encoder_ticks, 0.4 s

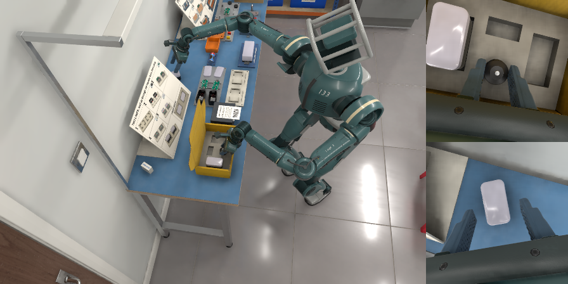R joints 98 81 -102 65 -86 58 -5, 499 -659 95, 46 -12 -88, -20 -98 2, 62. L joints 73 7 -77 81 -122 74 32, 537 -87 52, 35 -30 -89, -64 -77 0, 32. Torso joints 312. Base. Camera 901 672 1480, -20 -49 -85, -86 50 -8
3166,2964,886,2782,1069,2713,1990,62,2882,2132,1174,2973,660,2895,2409,32,312,0,0,2048

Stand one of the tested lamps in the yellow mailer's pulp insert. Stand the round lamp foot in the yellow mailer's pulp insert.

3166,2964,886,2783,1069,2713,1990,62,2872,2132,1167,2969,652,2883,2408,0,312,0,0,2048
